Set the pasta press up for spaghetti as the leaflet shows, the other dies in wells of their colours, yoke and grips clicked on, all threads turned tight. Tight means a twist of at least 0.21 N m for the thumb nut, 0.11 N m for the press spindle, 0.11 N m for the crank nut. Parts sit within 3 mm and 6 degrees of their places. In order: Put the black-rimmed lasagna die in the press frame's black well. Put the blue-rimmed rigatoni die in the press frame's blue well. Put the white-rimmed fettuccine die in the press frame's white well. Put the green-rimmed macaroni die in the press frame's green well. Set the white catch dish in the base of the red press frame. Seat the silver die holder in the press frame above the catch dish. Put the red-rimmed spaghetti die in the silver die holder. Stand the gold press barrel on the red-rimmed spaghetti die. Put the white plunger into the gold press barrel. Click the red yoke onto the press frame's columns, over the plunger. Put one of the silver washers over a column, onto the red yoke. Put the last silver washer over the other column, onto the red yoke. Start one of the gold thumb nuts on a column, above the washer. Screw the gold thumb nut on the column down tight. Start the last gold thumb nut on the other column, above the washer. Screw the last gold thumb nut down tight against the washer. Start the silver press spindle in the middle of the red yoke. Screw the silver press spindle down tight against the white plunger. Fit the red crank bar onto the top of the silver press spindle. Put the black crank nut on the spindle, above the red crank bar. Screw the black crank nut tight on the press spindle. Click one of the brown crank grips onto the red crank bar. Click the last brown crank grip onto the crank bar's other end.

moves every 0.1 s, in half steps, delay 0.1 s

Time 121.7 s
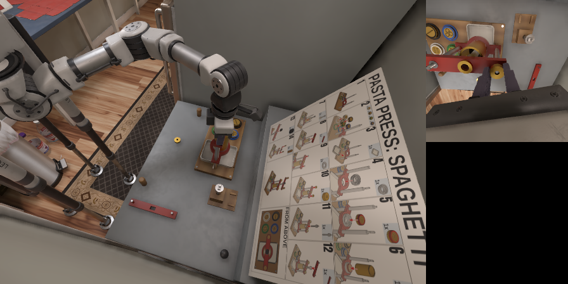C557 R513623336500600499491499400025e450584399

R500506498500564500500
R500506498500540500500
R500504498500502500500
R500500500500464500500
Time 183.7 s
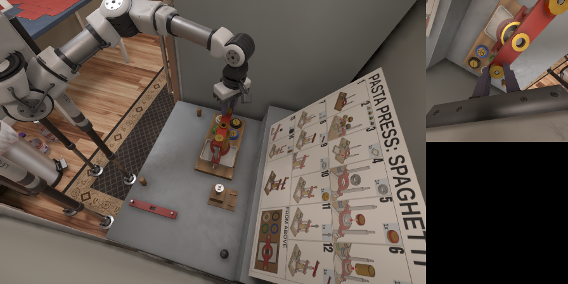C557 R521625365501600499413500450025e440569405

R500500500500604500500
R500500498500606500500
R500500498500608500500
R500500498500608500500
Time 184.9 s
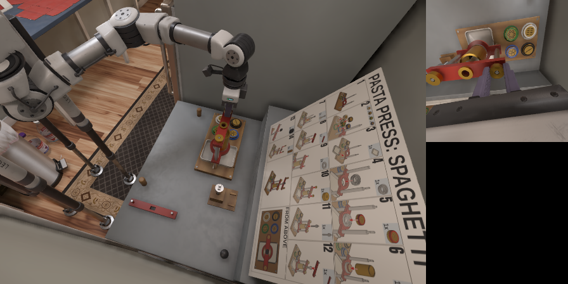C557 R522625365501600499529501596025e442579408

R498502498500608500500
R498502498500608500500
R498502498500604500500
R500502498500586500500
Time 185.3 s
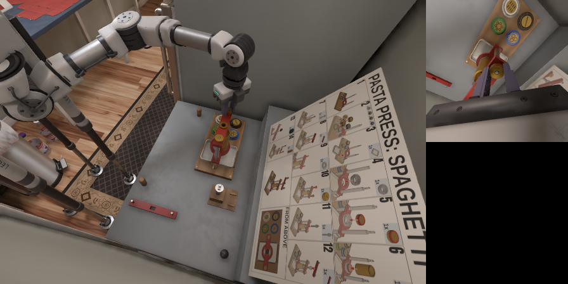C557 R522625365501600499589500545025e443582408

R500502498500568500500e504514500
R500502498500558500500
R500500500500498500500
hold
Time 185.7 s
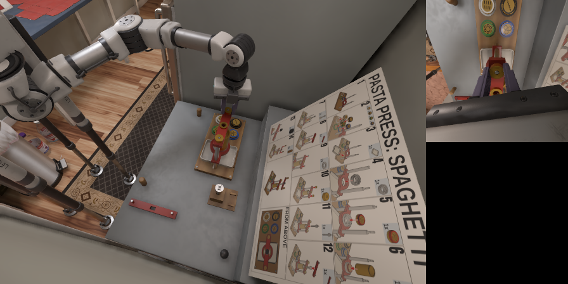C557 R522625365501600499600499492025e443584408

hold
hold
hold
R500500500500502500500
R500500500500508500500
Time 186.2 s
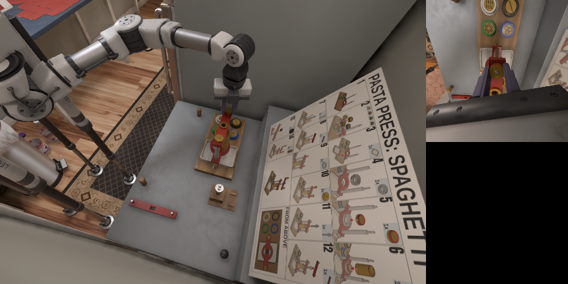C557 R522625365501600499600499502025e443584408

R500500500500512500500
R500500500500512500500
hold
hold
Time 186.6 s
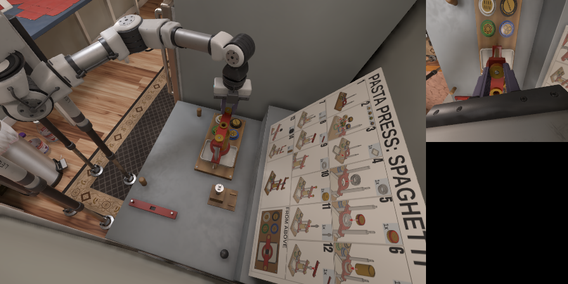C557 R522625365501600499600499497025e443584408

R500500500500504500511
hold
hold
hold
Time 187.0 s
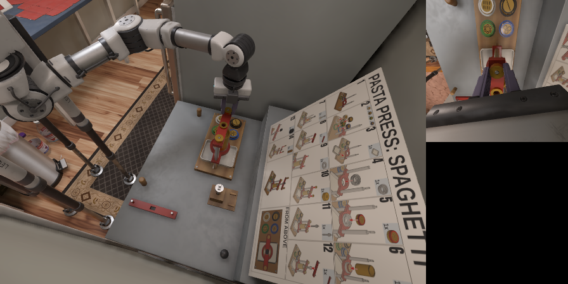C557 R522625365501600499600499496025e443584408

hold
hold
R500496500
R500476498500496500500
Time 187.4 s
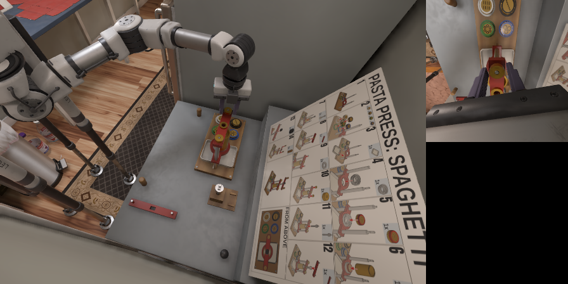C557 R522625365501600499600499495036e443584408

R500456492500490500500
R498448466500476500500
R495454436500460500500
R493474408500446500500
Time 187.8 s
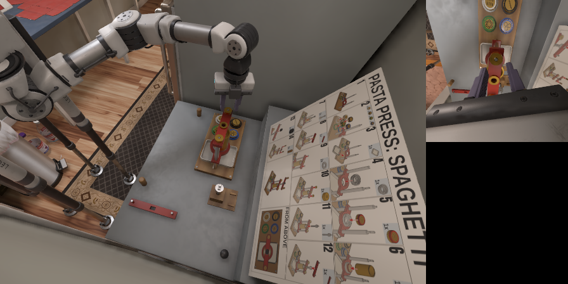C557 R521616360501600499600499508036e444580405

R489494394500434500500
R489512394502428500500
R491524400502428500500
R491534406500428500500
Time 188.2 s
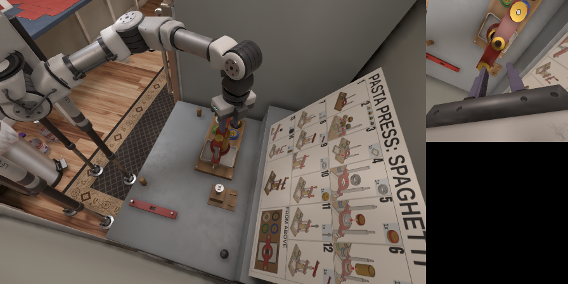C557 R519615338501600500584499555036e450576395

R491544412500428498500
R491554414500428498500
R491562418498428500500
R491578426498430500500
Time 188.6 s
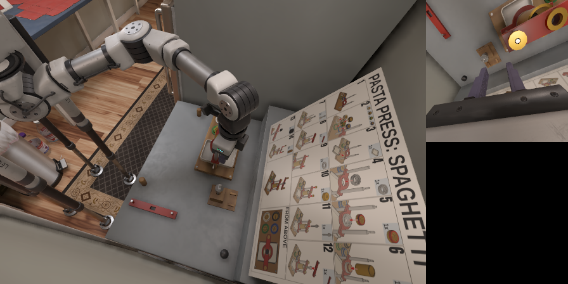C557 R517626319500600500543500590036e455577386

R493588438500436498505
R494580460500452498500
R498560482500468500500
R500532496500484500500
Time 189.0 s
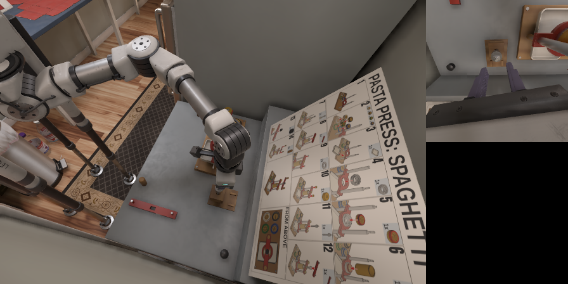C557 R515643307500600500503500600039e459583378

R500510500
hold
hold
hold
hold
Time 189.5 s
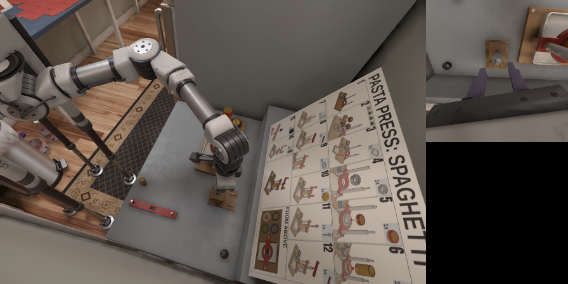C557 R515645307500600500498500600041e460585378

R500526502500502500500
R498554502500504500500
R498566502
R500560502
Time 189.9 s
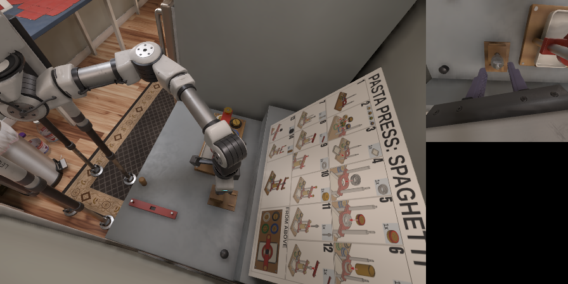C557 R515653307500600500500500600041e460588378

R500546500
R498532500
R500516500
hold
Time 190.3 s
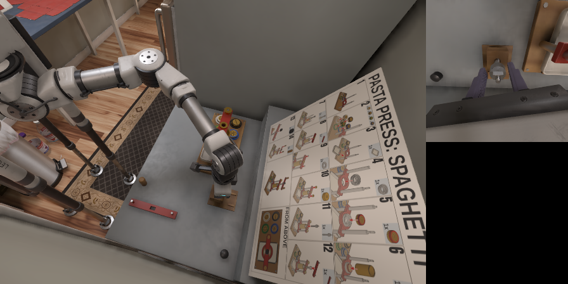C557 R515662307500600500500500600041e461593378

hold
R500500500500500500472
hold
hold
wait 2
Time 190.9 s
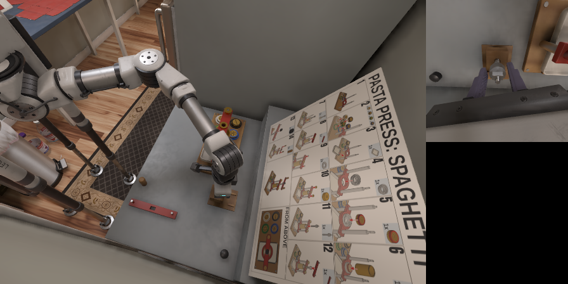C557 R515662308500600500500500600032e461593378

hold
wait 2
R500478500
R500456500
R500442500
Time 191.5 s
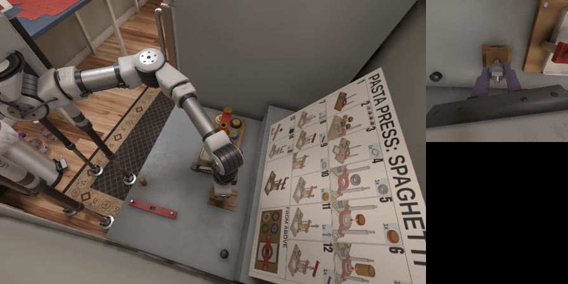C557 R515661308500600500500500600029e461593379

R500438500
R502420506
R502400510
R502388520
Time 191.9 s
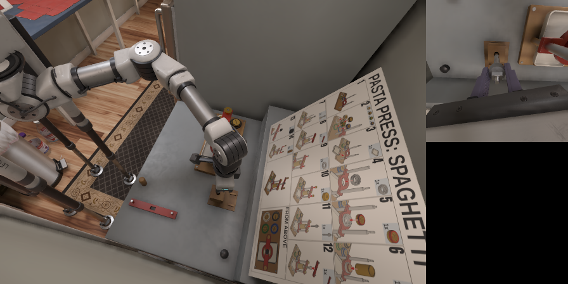C557 R515646308500600500500500600029e459585379

R502384530
R504386542
R504390550
R503394558498502500500
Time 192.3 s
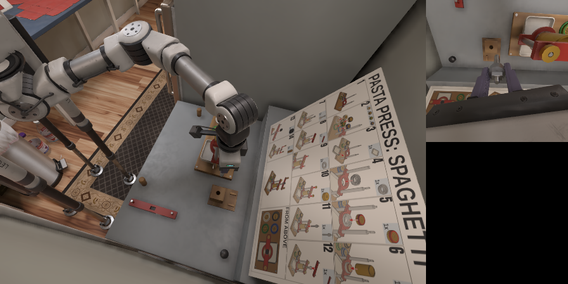C557 R516622314500600500500500600029e456574381

R503400566
R503416578
R503440588
R505478596502500502500
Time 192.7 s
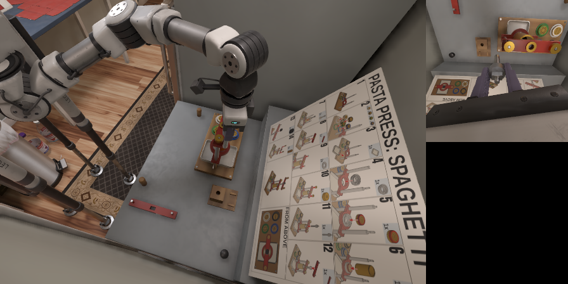C557 R516601329501600499502501600029e450565386

R503510594
R503530572
R502534544500502500500
R500522520
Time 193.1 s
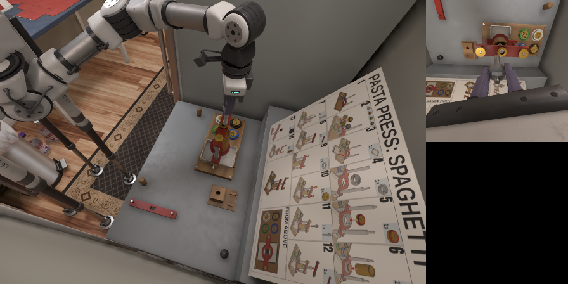C557 R517601348500600500502500600029e445565396

R500506506500500500500
hold
hold
R498504500
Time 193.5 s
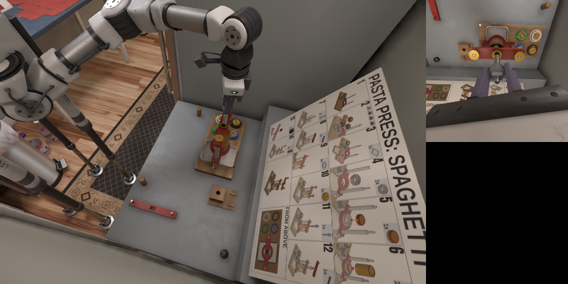C557 R517604350500600500502500600029e444567398

R498508500
R498510500
R500508498
R500510500
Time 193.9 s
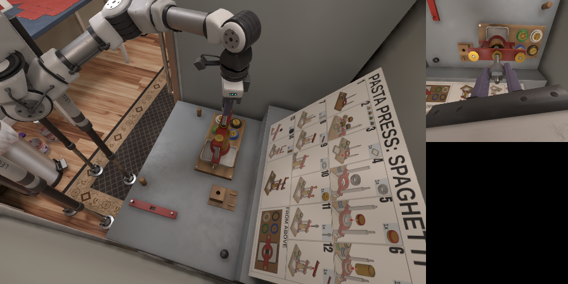C557 R517605350500600500502500600029e444567399

R500510500
R498506500
hold
hold
R500500500
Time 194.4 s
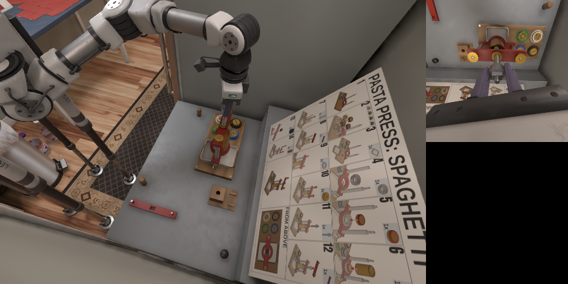C557 R517607350500600500502500600029e444568400

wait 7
R500502500500522500500
R500504498500546500500
R500504498500568500500
R500504498500588500500
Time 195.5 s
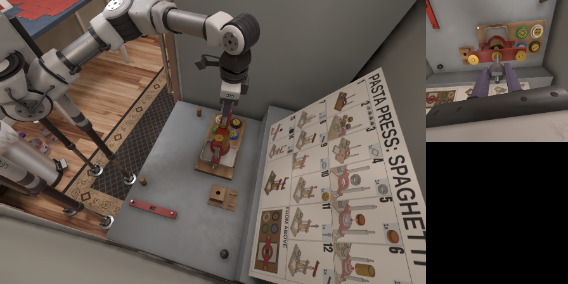C557 R517607350500600500519500598029e444569400

R500506498500604500500
R500506498500612500500
R500506498500614500500
R498506498500614500500
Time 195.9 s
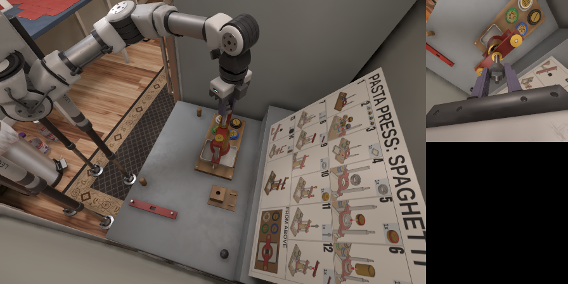C557 R517607351501600500580499561029e445572400

R498506498500614500500
R498506498500614500500e500506504
R498506498500616500500e496496504
R498506498500616500500
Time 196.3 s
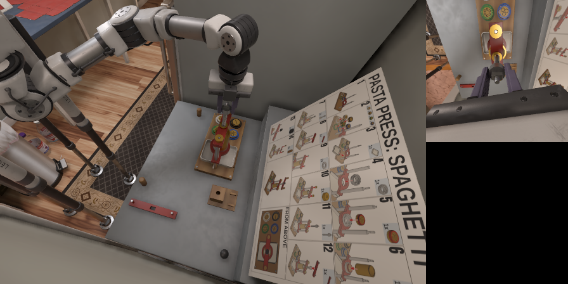C557 R517607351502600500598498480029e446575401

R498506498500614500500
R498506498500614500500e500504502
R498506500500614500500e498496502
R498506500500612500500
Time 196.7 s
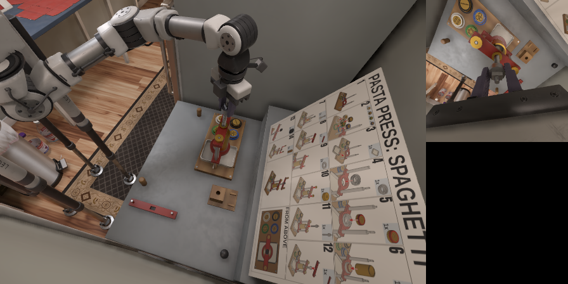C557 R517607351502600499549498413029e446575401

R498506500500604500500
R500506498500590500510
R500506498500566500509
R500506498500542500500
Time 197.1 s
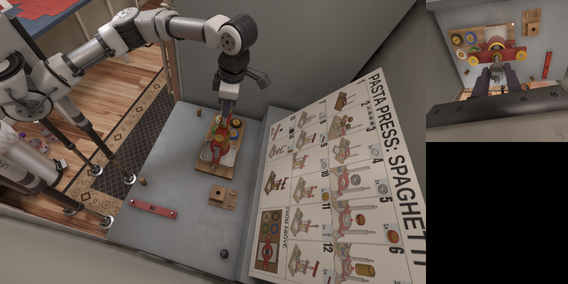C557 R517607351502600499476499403029e446576401

R500504500500504500500
R498500500500464500500
R498500500500430500500
R500500500500410500500
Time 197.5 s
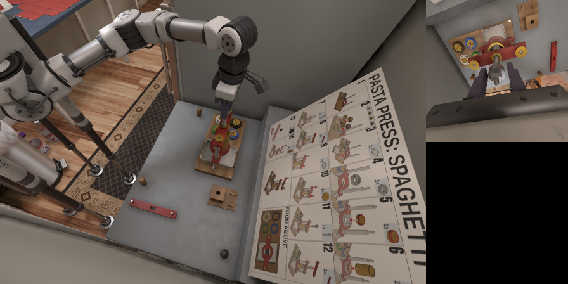C557 R517608350501600499471499404038e446577401

R502498500500396500500
R500498502500388500500
R500500500500384500500e492476498
R500500500500384500500
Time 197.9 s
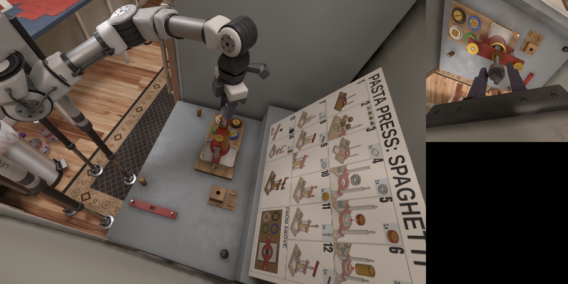C557 R517608350501600499544499410038e445574401

R500498500500384500500
R500498500498384500500
R500498500498386500500
R500500502500386500500
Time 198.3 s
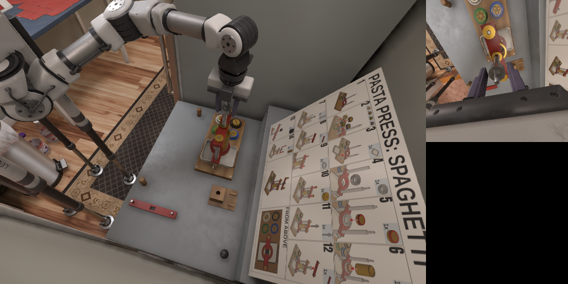C557 R517608350501600500597499477038e444569400

R502498500500384500500
R500500500498384500500
R500500500500386500500e496494500
R500500500500386500500
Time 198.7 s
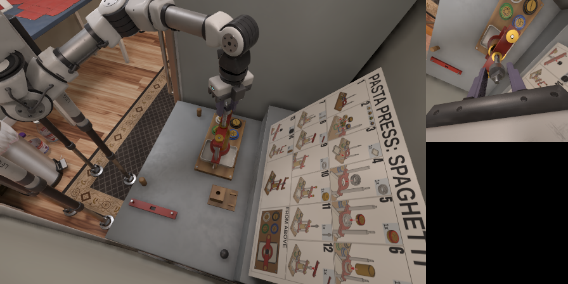C557 R517607350501600499580500559038e442565400

R500498498500384500500e498498500
R500498500500384500500e500504502
R500500502500384500500
R500500500500384500500e498502502
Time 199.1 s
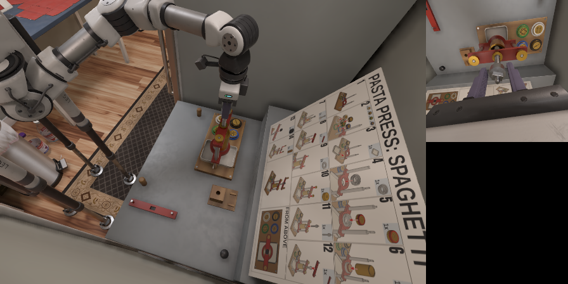C557 R517607350500600499507501600038e442565399

R500500500500384498500
R500502500500386500500e498498500
R500498500500386500500e502506502
R500500500500384500500
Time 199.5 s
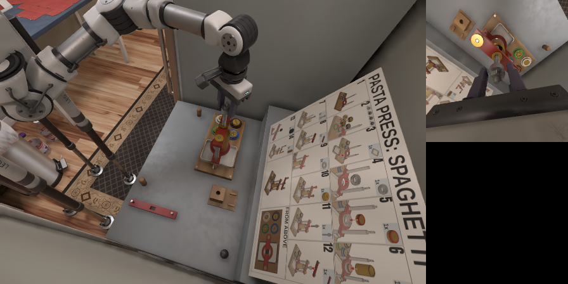C557 R517607350501600499428501569038e442564400

R500500500500384500500e504506500
R500500500500386500500
R500502500500396500500
R500500500500412500480
